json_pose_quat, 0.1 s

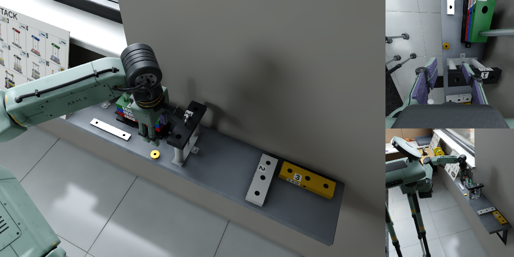R 646 30 173, 10 -1 -99, 98 -14 10, 56. Base. Camera 262 -176 806, 54 15 -83, 30 -95 2
{"arm": {"position": [0.646, 0.030, 0.173], "rotation": [0.037, 0.755, 0.653, 0.036], "gripper": 0.056}, "base": [0.000, 0.000, 0.000]}

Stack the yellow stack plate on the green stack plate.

{"arm": {"position": [0.642, -0.035, 0.172], "rotation": [0.037, 0.756, 0.653, 0.032]}}
